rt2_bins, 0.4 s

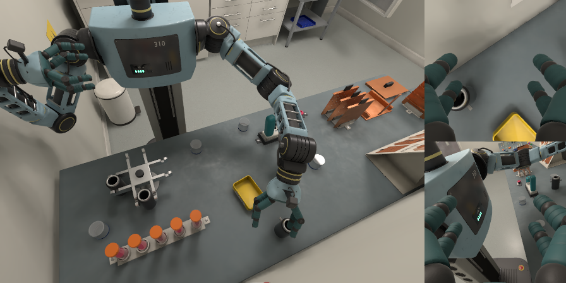R 225 -174 1188, -18 97 -16, 95 13 -29, 85, tips 19 -51 131, 19 51 131, -19 51 131, -19 -51 131. L 689 255 959, 59 -31 -75, -46 -89 1, 84, tips 19 50 131, 19 -50 131, -19 -50 131, -19 50 131. Base. Camera 770 40 1541, -54 16 -82, 23 97 4

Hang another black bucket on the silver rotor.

0 128 128 128 128 128 128 61 128 128 128 128 128 128 128 128 128 128 128 128 136 162 114 129 129 132 62 128 128 128 128 128 128 128 128 128 128 128 128 128 128 128
